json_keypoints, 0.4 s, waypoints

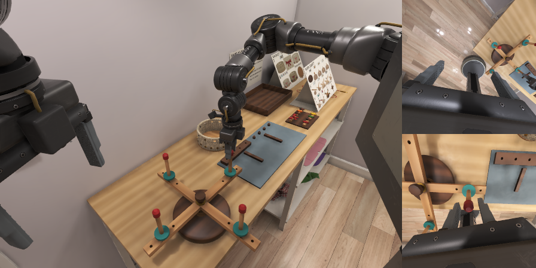R 462 -278 1013, 0 0 -100, -20 -98 0, 40. L 587 236 1352, 0 0 -100, 0 -100 0, 110. Camera 367 357 1552, 25 -78 -58, -96 -28 -5
{"right": {"points": [461.9, -278.1, 1132.9, 468.0, -248.8, 1012.9, 455.9, -308.1, 1013.0]}, "left": {"points": [587.6, 235.9, 1471.7, 587.5, 170.9, 1351.7, 587.5, 300.9, 1351.7]}}

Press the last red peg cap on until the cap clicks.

{"right": {"points": [461.8, -278.9, 1135.8, 469.9, -239.6, 1015.8, 453.4, -317.9, 1015.7]}, "left": {"points": [587.8, 235.2, 1471.7, 587.7, 170.2, 1351.7, 587.9, 300.2, 1351.7]}}
